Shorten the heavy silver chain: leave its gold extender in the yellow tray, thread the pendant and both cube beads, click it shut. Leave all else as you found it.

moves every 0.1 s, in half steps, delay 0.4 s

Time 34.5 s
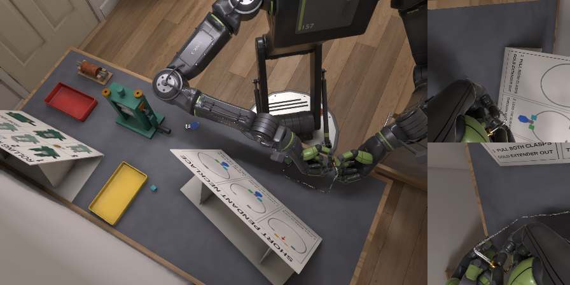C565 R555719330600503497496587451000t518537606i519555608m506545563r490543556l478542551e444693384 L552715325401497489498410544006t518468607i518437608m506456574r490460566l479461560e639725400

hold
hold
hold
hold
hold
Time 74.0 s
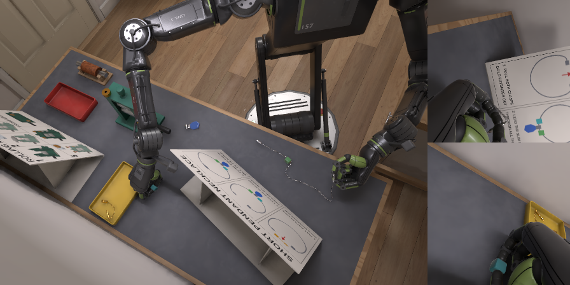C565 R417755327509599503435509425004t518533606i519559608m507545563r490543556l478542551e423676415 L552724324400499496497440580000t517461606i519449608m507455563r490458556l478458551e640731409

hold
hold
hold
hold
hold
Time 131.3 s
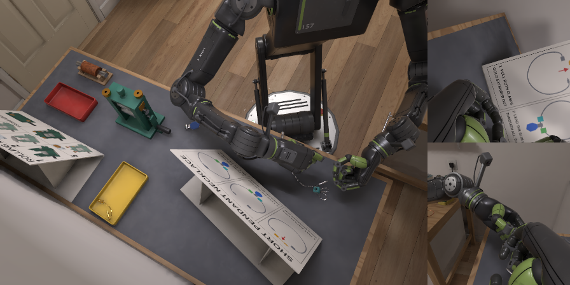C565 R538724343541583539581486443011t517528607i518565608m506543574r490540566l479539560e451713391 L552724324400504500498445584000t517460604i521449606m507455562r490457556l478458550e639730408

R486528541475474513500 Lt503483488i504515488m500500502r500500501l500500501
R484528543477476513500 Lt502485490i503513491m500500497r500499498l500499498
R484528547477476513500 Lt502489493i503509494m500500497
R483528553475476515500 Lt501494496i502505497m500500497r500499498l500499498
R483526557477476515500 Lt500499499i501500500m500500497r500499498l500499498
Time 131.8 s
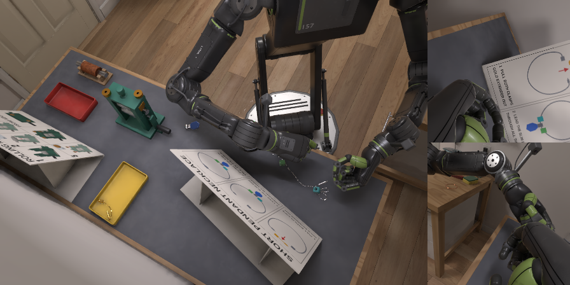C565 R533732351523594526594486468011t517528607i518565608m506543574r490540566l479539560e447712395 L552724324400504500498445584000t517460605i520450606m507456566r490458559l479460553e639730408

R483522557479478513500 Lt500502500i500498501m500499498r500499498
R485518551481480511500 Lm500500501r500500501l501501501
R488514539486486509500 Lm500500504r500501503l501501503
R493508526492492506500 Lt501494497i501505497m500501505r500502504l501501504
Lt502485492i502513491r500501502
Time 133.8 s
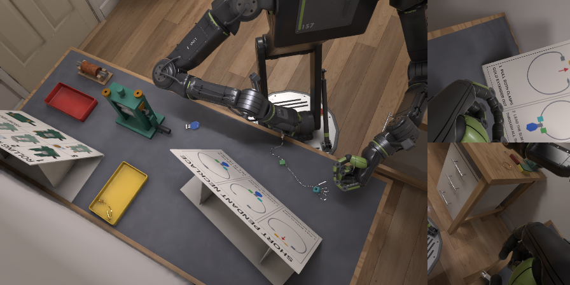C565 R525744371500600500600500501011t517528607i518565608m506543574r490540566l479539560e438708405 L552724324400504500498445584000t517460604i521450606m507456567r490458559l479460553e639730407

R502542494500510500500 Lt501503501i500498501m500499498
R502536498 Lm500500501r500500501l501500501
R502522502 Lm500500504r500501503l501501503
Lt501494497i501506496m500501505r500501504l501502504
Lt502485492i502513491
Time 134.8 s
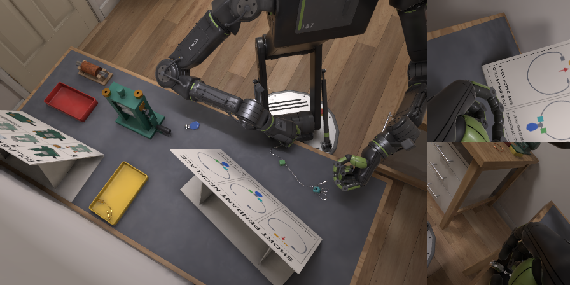C565 R525757368500600500599500488011t517528606i518565608m506543574r490540566l479539560e439713409 L552724324400504500498445584000t517459604i521450606m507456566r490458559l479460554e639730407

L502498502t501503501i500498501m500499498
R502504502i500501501 Li498497501m500500502r500500501l500501501
Li499499500m500501504r500501503l501501503
Ri499501502 Lt501494497i501506497m500501505r500502504l501502503
R502502502t500499501 Lt502486492i502513491l501501502
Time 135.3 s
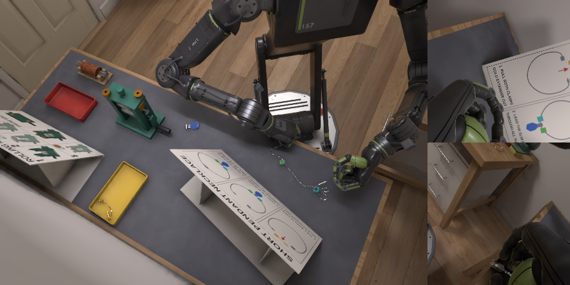C565 R525757368500600500599500488011t517529606i517566607m506543574r490540566l479539560e439713410 L552724324400504500498445584000t517460604i522449606m507455562r490457555l478458550e639730407

R502498504 Lt503481487i503517487m500499500r499500500l501500500
Lt502486491i501512491m500500497r500499497l500499498
Lt502490494i502509494m500500497
R500500502 Lt502495497i502505497m500500497l500499498
Lt501500500i501500500m500499497r500499498l500499498
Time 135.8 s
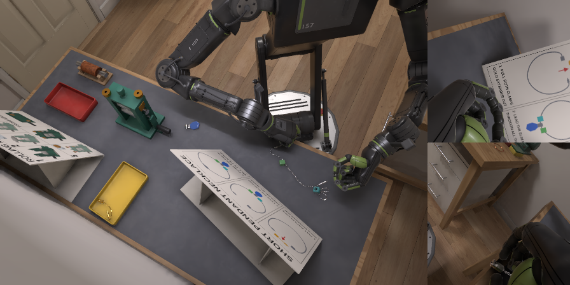C565 R526757368500600500599500488011t517528606i518565607m506543574r490540566l479539560e439713409 L552724324400504500498445584000t517459604i521450606m507456566r490458559l479460553e639730408

Rt500504500i500497501 Lt501503501i500498501m500499498
Rt500505500i501495500 Li498497501m500500502r500500501l500500501
Ri501495500 Li499499500m500501504r500501503l501501503
Rt500503500i501495500 Lt501494497i501506497m500501505r500501504l501502504
Ri500495500 Lt502485492i502513491l501501502
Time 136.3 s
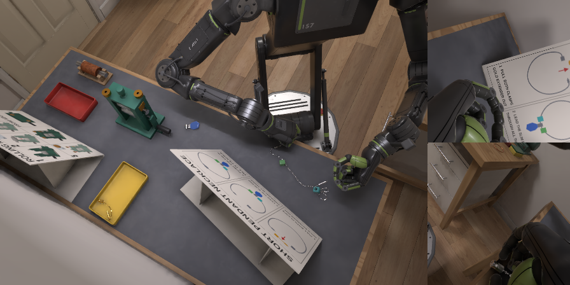C565 R525757368500600500599500488012t517528607i517565608m506543574r490540566l479539560e439713410 L552724324400504500498445584000t517460604i522449606m507455562r490457555l478458550e639730408

Ri500495500 Lt503481487i503516487m499500500r499500500l501500500
Rt500502500i500495500 Lt502486491i501512491m500500497r499499497l500499498
Rt500503500i500495500 Lt503491494i503509494
Rt500499500i500499500 Lt502495497i502505497m500500497l500500498
Rt500501498i500498498m500500499r500500499l500500499 Lt501500500i501500500m500499497r500499498l500499498
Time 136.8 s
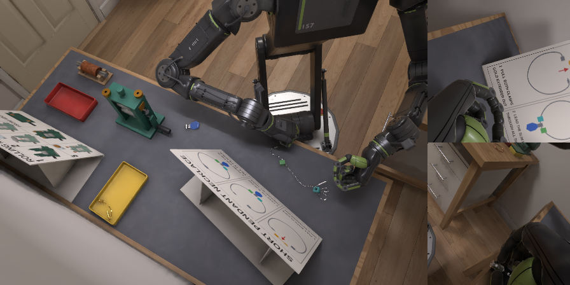C565 R525757368500600500599500488002t517534607i518558608m506543574r490540566l479539560e439713410 L552724324400504500498445584000t517459604i521450606m507456566r490458559l479460554e639730408

Rt501504497i501496497m500500497r500500497l501500497 Lt500503501i500498501m500499498r500499498
Rt501506497 Li498497501m500500502r500500501l500500501
Rm500500497r500500497l501501497 Lt500502500i499499500m500501504r500501503l501501503
Ri501495498m500500497r500500497l501500498 Lt501494497i501506497m500501505r500502504l501502504
Rt500503499i500497499m500500497l500500498 Lt503485492i503513491m500500503l501501502
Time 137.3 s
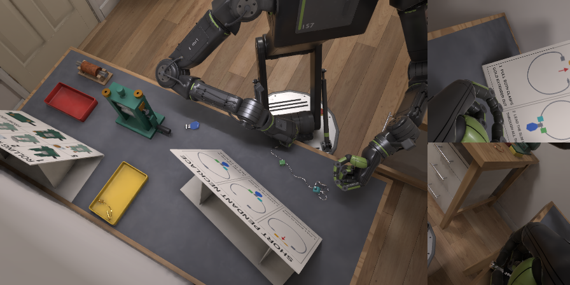C565 R525757368500600500599500488000t517534606i519555607m506543574r490540565l478539559e439713410 L552724324400504500498445584000t517460604i522449606m506455562r490457556l478458550e639730408

Rm500500497r500501498l500500498 Lt504481488i503517487m500499500r500500499l501500500
Rm500500497 Lt503486491i502512491m500500497r500499497l500499498
L500498502t503489493i503510493m500500498r500500498
R500492498 L488494507496504494500t503493495i502506495m500501500r500501500l501500500
R496482496 L469490514491510488500t502503500i501495500m500499504r500501504l501502503
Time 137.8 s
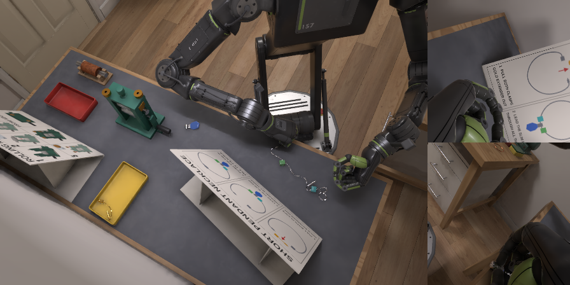C565 R525757368500600500599500488000t518535606i519555607m506544569r490540561l479540555e439713410 L552724324400504500498445584000t516459604i520450606m507456566r490459559l479460554e639730408

R490480494498494500500 L465490516487516481500t501511503i499486502m500500505r500501504l501502507
R486484491498486500500t501504498i501495498m500501500r500501499l500501499 L471496517485518475500t501513504i499484503m500500508r500501507
R484488491500480500500t501505498m500501499r500501498 L481500511483518473500t500509502i499490502m500501507
R484494493500476500500t501506498i501494497m500501498l500501498 L490504509483520473500t500503500r500500504
R482498493500474500500r500501498 L496506506483520471500l500500501
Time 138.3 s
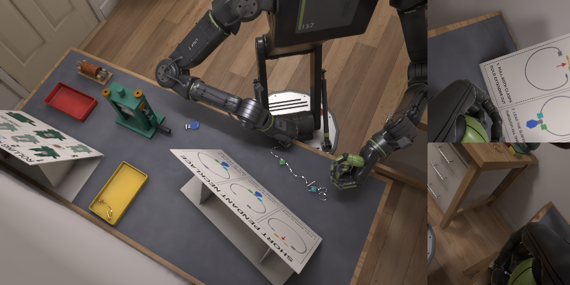C565 R525755367500600500599500489000t517535606i519555607m507544566r490541560l479540554e439711409 L548723326401510504499449586000t517460603i520447606m507456567r490459560l479460554e638729404

R480498493500472500500i501494497m500500498l500501498 L500506506483518471500t500499500i499501500
R480498495500472502500r499501498 L500506506483518473500
R482498495500472502500 L500506506481518473500t500499500i500502500
R482498495500474500500 L502506504481518471500t500499500
R482498495500474500500 L502506504483518471500t500499500
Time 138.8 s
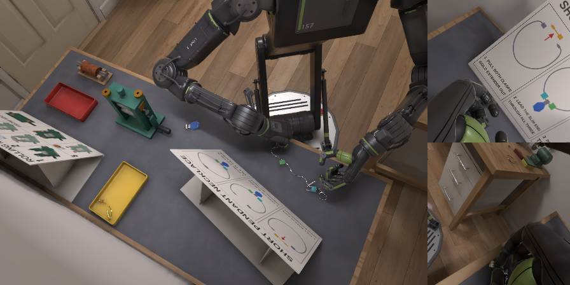C565 R520754365500600500600500509000t518536606i519554608m507545564r490542558l478541552e438709406 L544725328408536517503463593011t517471606i519435608m507457574r490460566l479461559e638723397

R482498495500472502500 L502508506483518471500t500499500
R482498495500472502500 L502508506483518473500t500499500
R482498495500472502500 L502506506481518473500
R480498495500472502500 L502508506481518471500
R482496495500472500500 L502508506483518471500
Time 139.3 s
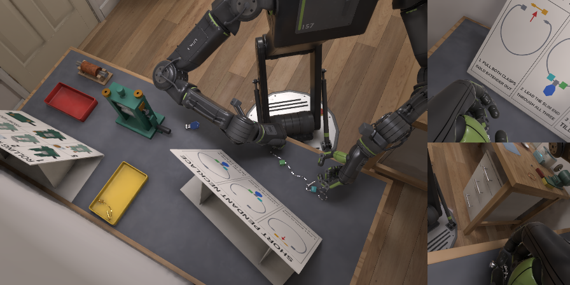C565 R515753363500600499594500534000t518536606i519554608m507544563r489543556l478542551e440708402 L544729329425561523511476597008t517470606i518437608m507457575r490460566l479461560e638717391

R482498495502472500500 L502508504483518473500e495474478
R482498493500474502500 L502510504481516473500
R480498493500474502500 L502510506481516471500
R480498495500472500500 L500510508483518471500
R482498495500472500500 L502510506483518473500
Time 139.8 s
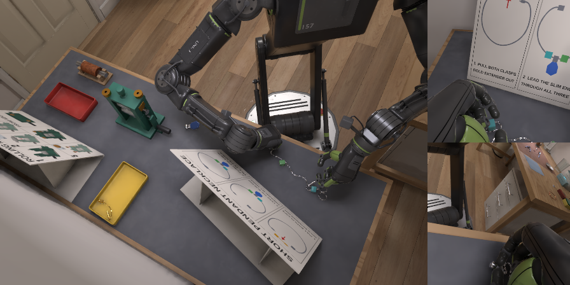C565 R509753361500600499582500557000t518536606i519554608m507544563r489543556l478542551e442708398 L545733330448582522522488597007t517469606i518437608m507457575r490460566l479461560e637711386

R484498495500476502500 L502512506483518471500
R484500495500478502500 L500510506481518471500
R486504495500482502500 L500512504483516473500
R490508496500488500500 L502512504483514475500
R496512496500494500500 L500512500487512479500
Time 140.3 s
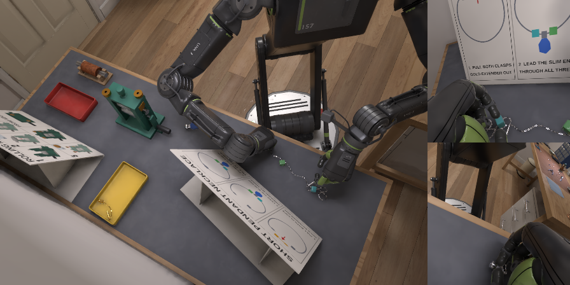C565 R504753359500600500565500576000t518536606i519554608m507544563r489543556l478542551e444707394 L546737331474595514536496593007t517469606i518437608m507457575r490460566l479461560e635706381

R498514496 L500508498489508483500
R500510498i501493496m500501499 L500504498
L500500500498502498500
hold
L502498502500500500500
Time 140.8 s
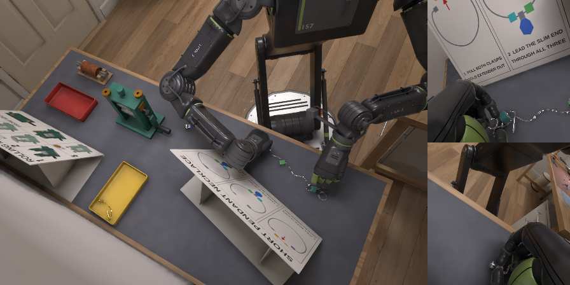C565 R501756357500600500555500583000t518536606i519554608m507544563r489543556l478542551e446708392 L547741331497600502547500588007t517469606i518437608m507457575r490460566l479461560e631704378

hold
hold
L502500502500492500500
L500502502500484500500
L498502502500476500500
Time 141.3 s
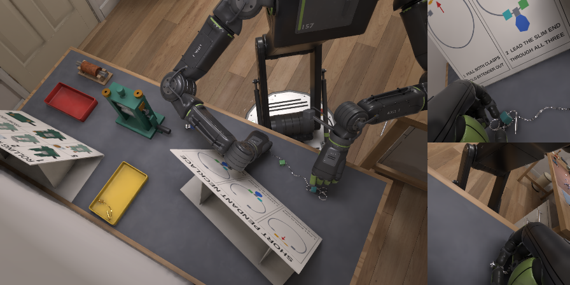C565 R501757357500600500555500583000t518536606i519554608m507545562r489543556l478542551e446708392 L547742330500600500548500588007t517469606i518437608m507457575r490460566l479461560e631703378

L500504500500468500500
L500506500500462500500
L500506500498462500500i499501499e470508497
L500504502498462500500
L500504500500462500500
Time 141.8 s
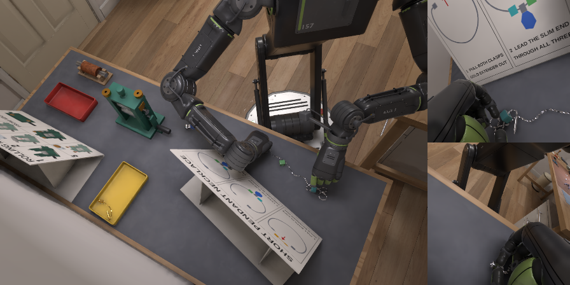C565 R501757357500600500555500583000t518536606i519554608m507545562r489543556l478542551e446708392 L547742330500600500536500593007t517469606i518437608m507457575r490460566l479461560e627705378

L498506500500462500500
L500506500500462500500
L500506502500462500500
L500506502500462498500
L500504502500462498500e458500498
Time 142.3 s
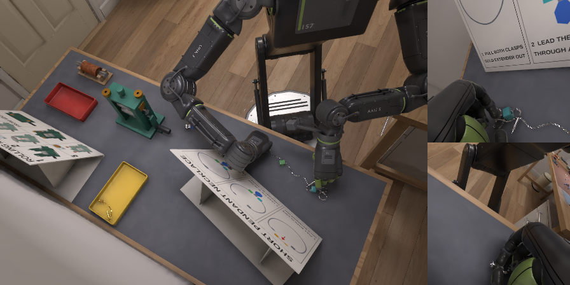C565 R501757357500600500555500583000t518536606i519554608m507545562r489543556l478542551e446708392 L546744330499600500501500600007t517469606i518437608m507457575r490460566l479461560e619708378

L498504502500462500500e464488492
L498504500498462500500e467476486
Rt500505499i501493496 L500504500498462500500e469470484
L500504500500462500500e469468484
L498504502500464500500e467468486
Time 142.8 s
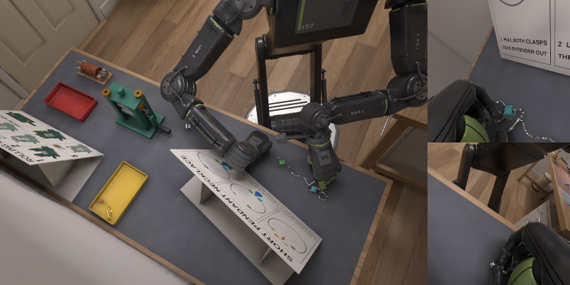C565 R501757357500600500555500583000t518536606i519554608m507545562r489543556l478542551e446708392 L546746329500600500466500594007t517469606i518437608m507457575r490460566l479461560e609709378

L500504500500468500500e469472488
L500502500500474500500e474478493
L500502502500484500500e484484495
L500498502500490500500
L502498502
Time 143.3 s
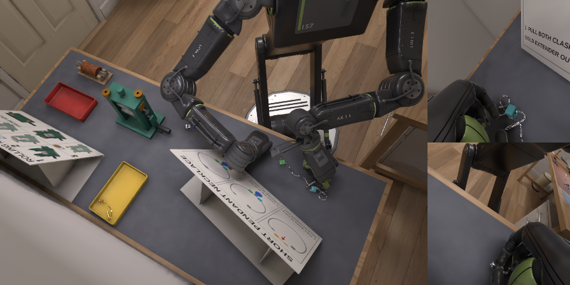C565 R501757357500600500555500583000t518535606i519554608m507545562r489543556l478542551e446708392 L545749329500600500436500577007t517469606i518437608m507457575r490460566l479461560e601701374

hold
hold
hold
hold
L508516502500504500500e506492494
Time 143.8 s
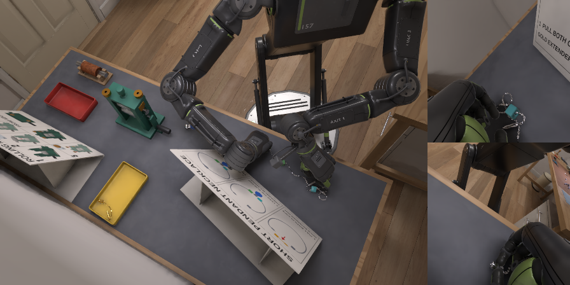C565 R501757357500600500555500583000t518535606i519554608m507545562r489543556l478542551e446708392 L545749329500600500427500569007t517469606i518437608m507457575r490460566l479461560e598699374

L512532501500508500500e514490495
L510536500e508500498
L504530502
L502520502
hold
hold
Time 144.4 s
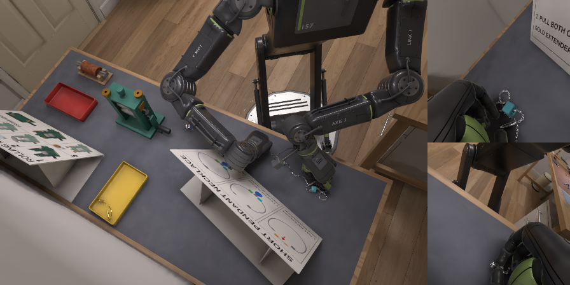C565 R501757357500600500555500583000t518535606i519554608m507545562r489543556l478542551e446708392 L546755328500600500430500571007t517469606i518437608m507457575r490460566l479461560e600698373

Li500500501
L502500502
L502504502
L502506502i500499501
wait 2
L502502502
L500498504
hold
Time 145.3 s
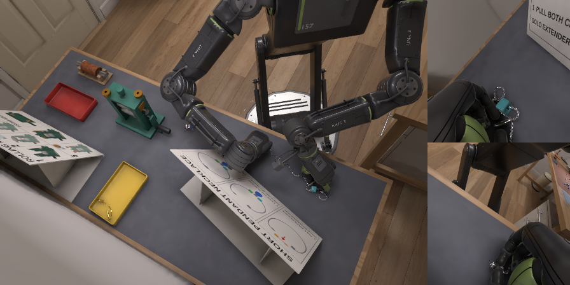C565 R501757357500600500555500583000t518535606i519554608m507545562r489543556l478542551e446708392 L547757328500600500430500571007t517469606i518438607m507457575r490460566l479461560e600700373

Li499499501
L502498502
hold
Lt500495500i500505501
Li500505500
Li501505500
Li501506500
Lt500499500
Lt500499500i500505500
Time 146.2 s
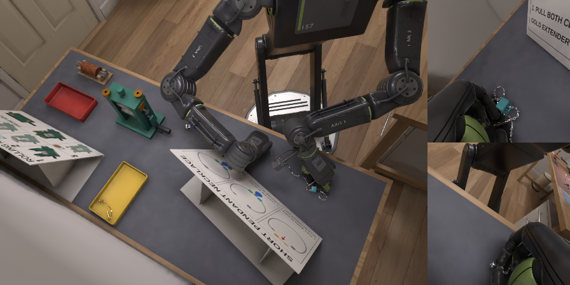C565 R501757357500600500555500583000t518535606i519554608m507545562r489543556l478542551e446708392 L546757329500600500430500571004t517467606i518439608m507457575r490460566l479461560e600700373

Lt500498500i500505499
Lt500497500i501505499
Lt500499499i500502499
Lt501496497i501505497m500500498r500500498l500500498
Lt501493496i501507495m500500497r500500497
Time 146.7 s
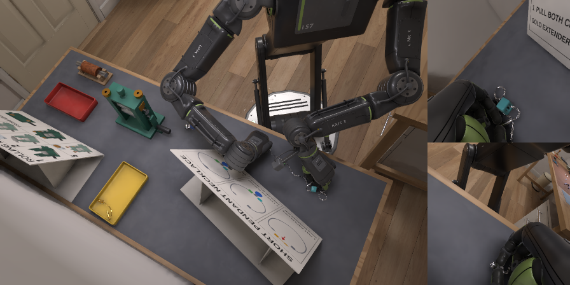C565 R501757357500600500555500583000t518535606i519554608m507545562r489543556l478542551e446708392 L547757329500600500430500571000t517463606i519447608m507457574r490460566l479461560e600700373

Lm500500497l501500497
Lm500500497r500500497
Lm500500497r500500497l501499497
Lm500500497
Lm500500497r500500497l500500498
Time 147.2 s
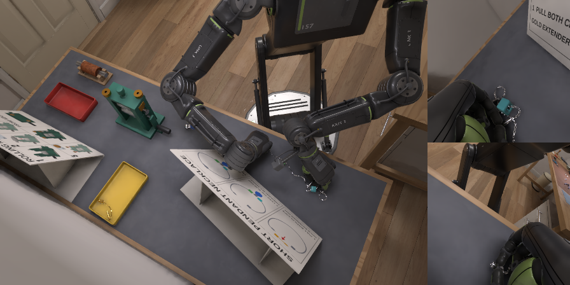C565 R501757357500600500555500583000t518535606i519554608m507545562r489543556l478542551e446708392 L546757329500600500430500571000t518463606i519448608m507457572r490460564l479461558e600700373

Lm500500497l500500498
Lm500500497r500499497l500500498
hold
L502496504m500500497r500499498l500499498
L504490508500502500500
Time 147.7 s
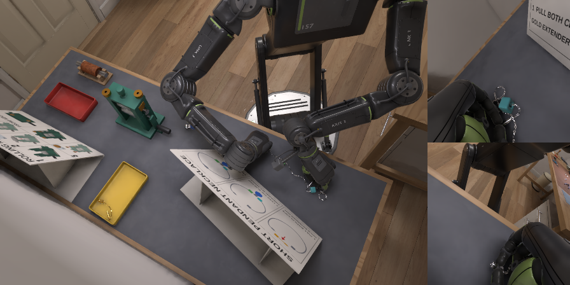C565 R501757357500600500555500583000t518535606i519554608m507545562r489543556l478542551e446708392 L546757329500600500430500571000t518463606i519448608m507456568r490460560l479460554e600700373

L507488512500504500500
L511490519500508500500m500499499r499499499l500499499
L513494523500510500500
L513496525500510500500
L513498525500510500500
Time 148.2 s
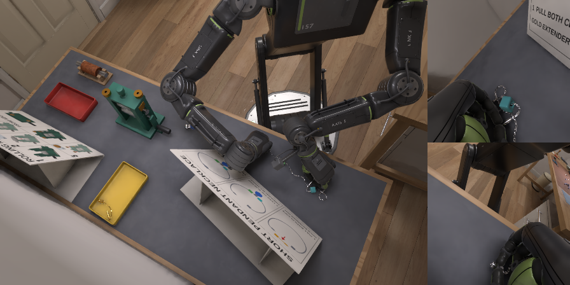C565 R501757357500600500555500583000t518535606i519554608m507545562r489543556l478542551e446708392 L547756330500600500431500572000t518463606i519448608m507456564r490459557l478459551e602700373

L513500525500510500500
L509504520500508500500
L505510512
L504508504
hold
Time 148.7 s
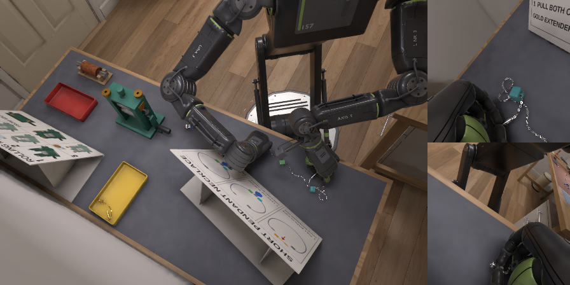C565 R501757357500600500555500583000t518535606i519554608m507545562r489543556l478542551e446708392 L550755335500600500437500578000t518463606i519448608m507455563r490458556l478458551e609701373

L502498502
hold
hold
hold
hold
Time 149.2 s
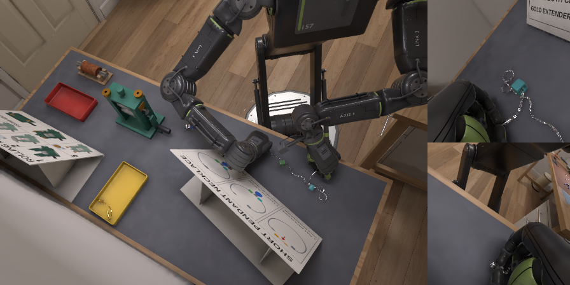C565 R501757357500600500555500583000t518535606i519554608m507545562r489543556l478542551e446708392 L551757337500600500439500579000t518463606i519448608m507455563r490458556l478458551e610702374

hold
L502502502
L502504502
L502504502
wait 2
Lt500497498i501504498
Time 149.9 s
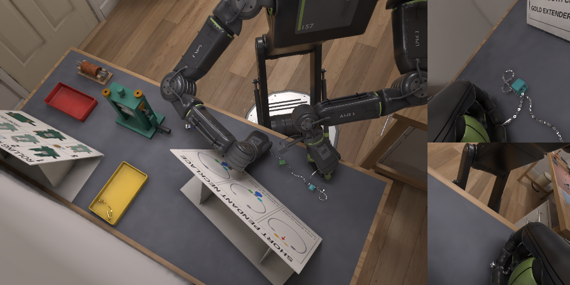C565 R501757357500600500555500583000t518535606i519554608m507545562r489543556l478542551e446708392 L551757337500600500439500579000t518463606i519448608m507455563r490458556l478458551e610702374

Lt500500501i500501500
Lt500502500i500498500
Lt500504500i499495500
Rt501505499i502493495 Lt500508501i499489500m500501503r500501502l500501501
Lt500509502i498487501m500501506r501503503l501503503
Lt499508502i498489501r500501506l501502505
L502502502t500506501i499493501m499500506r500500504
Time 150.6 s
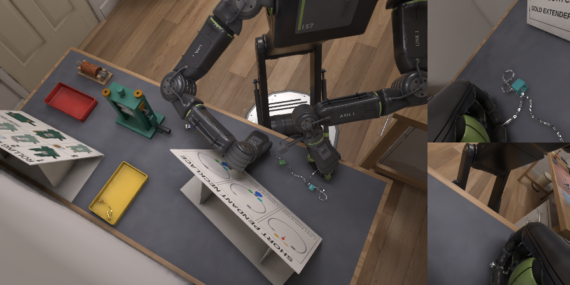C565 R501757357500600500555500583000t518535606i519554608m507545562r489543556l478542551e446708392 L551757337500600500439500579000t518464606i519448607m507455563r490458556l478458551e610702374

Lt500501500i500501500m499500506r500500506l500500506
Lt500496499i501505499m499500503r500500503l500500503
Lt500493498i501508498m500500498r500499499l500499499
Lt500493498i501507498r500500497l501499497
Lm500500497r500500497
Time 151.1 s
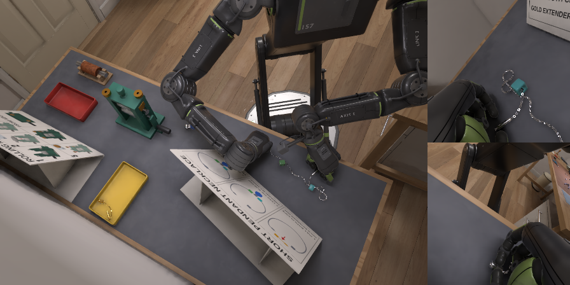C565 R501757357500600500555500583000t518535607i521554607m507545562r489543556l478542551e446708392 L551757337500600500439500579012t517472606i517434607m506457570r490460562l479461556e610702374

L500498500m500500497r500500497l501499498
L496494498t500504502i499495503m500500502r500500502l500500502
L492494496i499494504l500500502
L490496496i499496502
L494498498t500501501m500500502r500500502l500500502
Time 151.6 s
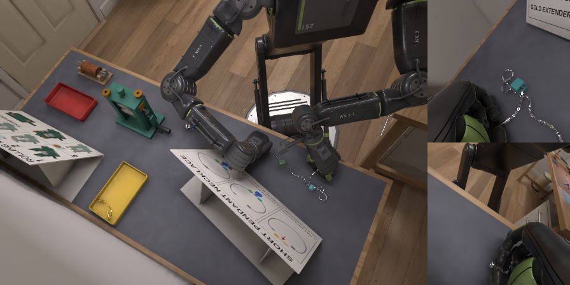C565 R501757357500600500555500583000t518535607i521554607m507545562r489543556l478542551e446708392 L551758337500600500439500579000t518465604i519442605m506457569r490460561l479460556e610702374

Li500499500m500500502r500500502
Lm500500502r500500502
R502498502 L502498502m500500502l500501501
Lr500500501
Lm500499501
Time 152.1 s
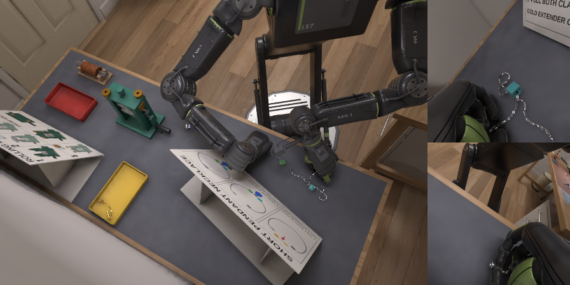C565 R501757357500600500555500583000t518535607i521554607m507545562r489543556l478542551e446708392 L549757336500600500439500579006t517469606i518438608m506457572r490460564l479460558e607702374

hold
hold
L502500502i499500501
Rt501506497i500494496 L500502500
hold
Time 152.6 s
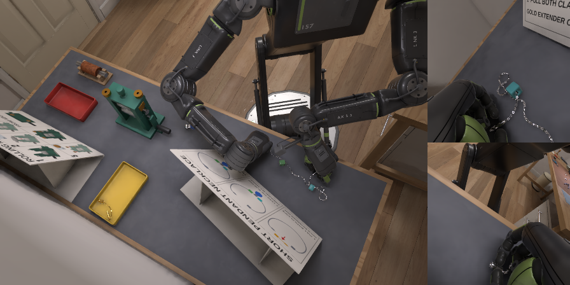C565 R501757357500600500556500583000t518535607i521554607m507545562r489543556l478542551e446708392 L549757336500600500439500579007t517469606i518437608m506457574r490460566l478461559e608702374

hold
hold
Lt500495500i500505501
hold
Li501505500
Li501505500
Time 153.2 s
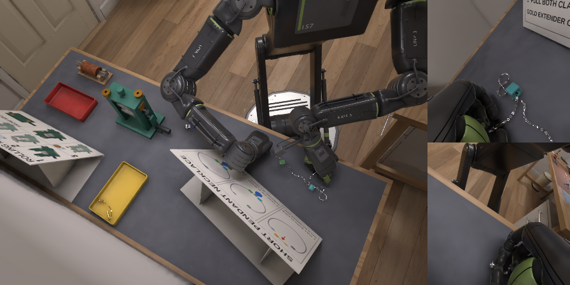C565 R501757357500600500556500583000t518535606i520554607m507545562r489543556l478542551e446708392 L549757336500600500439500579007t517469606i518438607m506456574r490460566l478461559e607702374

Lt500499500i501505500
Lt500504500i500504500
Li500504500
Lt500499499i500501499
Lt501495498i501503498m500500497r500500497l501500498
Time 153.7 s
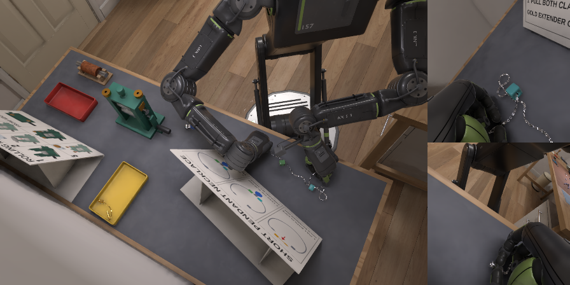C565 R501757357500600500556500583000t519535606i520554607m507545562r489543556l478542551e446708392 L549757336500600500439500579000t517463606i519445607m506456574r490460566l478461559e607701374

Lt501493497i501504498
Lm500500497r500500497l501499497
Lt500496499i500503499m500500497r500500497
Lt500495498i500504498m500500497r500500497l500500498
Lt500494498m500500497r500500497l500500498
